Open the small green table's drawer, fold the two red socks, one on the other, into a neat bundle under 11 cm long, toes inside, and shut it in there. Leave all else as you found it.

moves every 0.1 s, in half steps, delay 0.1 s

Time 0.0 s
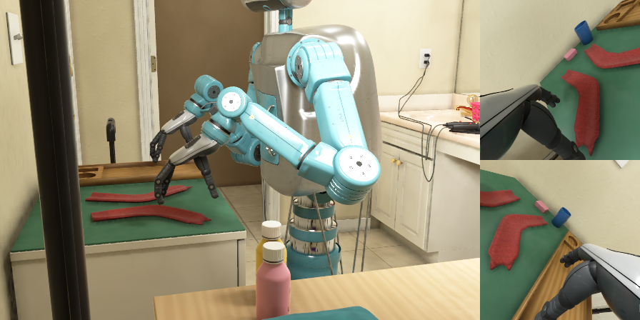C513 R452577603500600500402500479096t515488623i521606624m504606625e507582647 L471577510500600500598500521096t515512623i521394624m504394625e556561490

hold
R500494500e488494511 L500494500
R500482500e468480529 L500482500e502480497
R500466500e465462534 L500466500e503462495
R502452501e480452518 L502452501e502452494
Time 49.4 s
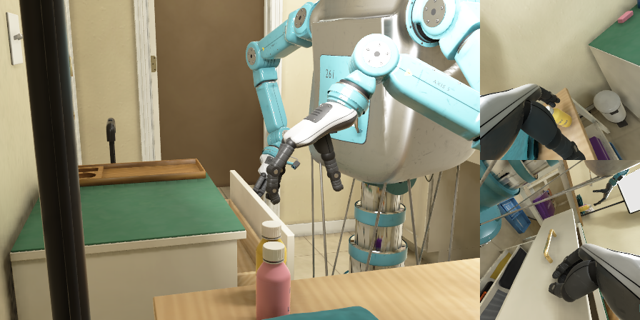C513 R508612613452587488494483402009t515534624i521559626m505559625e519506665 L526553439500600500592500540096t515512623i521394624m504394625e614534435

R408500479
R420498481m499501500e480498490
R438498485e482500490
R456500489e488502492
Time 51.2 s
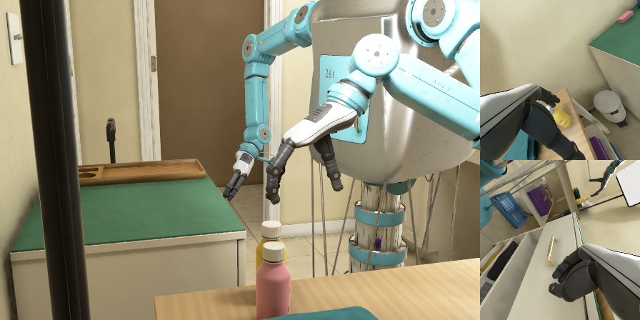C513 R493608612451587488493483402010t515534624i521559626m504560626e516501665 L526553439500600500592500540096t515512623i521394624m504394625e614534435

R530490516
R512496506
hold
hold
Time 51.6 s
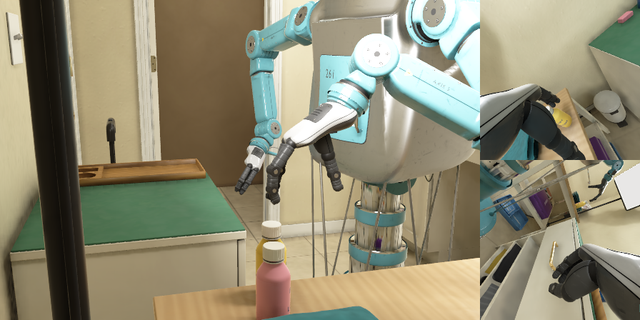C513 R500605616451587488493483402010t515534624i521559626m504560625e518498667 L526553439500600500592500540096t515512623i521394624m504394625e614534435

Rt500496500i500505500m500504500
Rt500490500i500510500m500510500
Rt500485500i500515500m500515500
Rt500483500i500517500m500517500
Rt500486500i500514500m500513500
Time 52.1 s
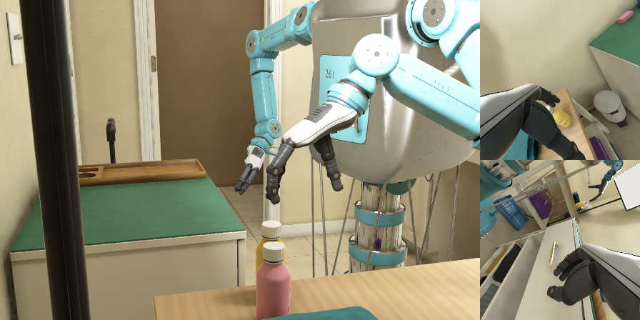C513 R500605616451587488493483402027t515526624i521568626m504569625e518498667 L526553439500600500592500540096t515512623i521394624m504394625e614534435

hold
hold
hold
hold
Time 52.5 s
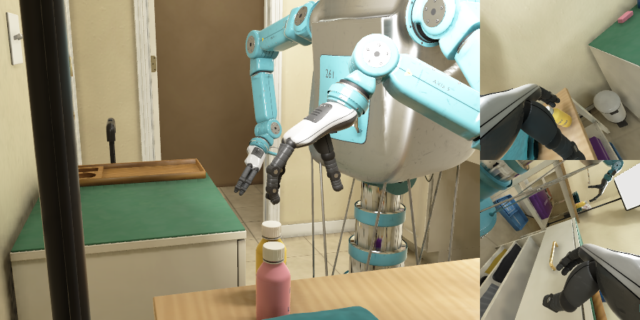C513 R500605616451587488493483402054t515512624i521582626m504581625e518498667 L526553439500600500592500540096t515512623i521394624m504394625e614534435

hold
hold
hold
hold
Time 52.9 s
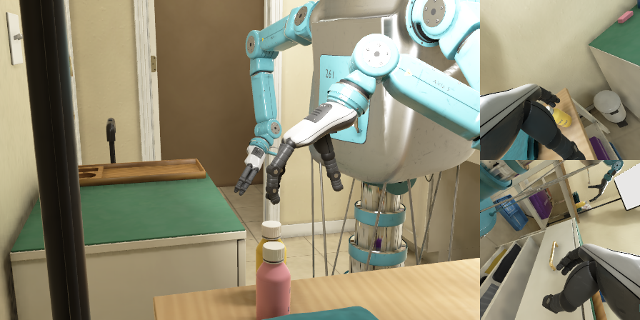C513 R500605616451587488493483402055t515512624i521582626m504581625e518498667 L526553439500600500592500540096t515512623i521394624m504394625e614534435

hold
hold
hold
hold
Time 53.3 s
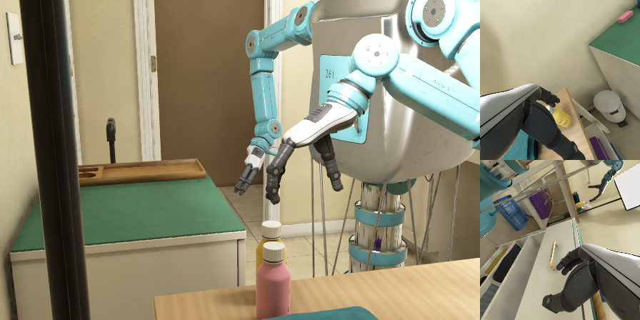C513 R500605616451587488493483402055t515512624i521582626m504581625e518498667 L526553439500600500592500540096t515512623i521394624m504394625e614534435

done
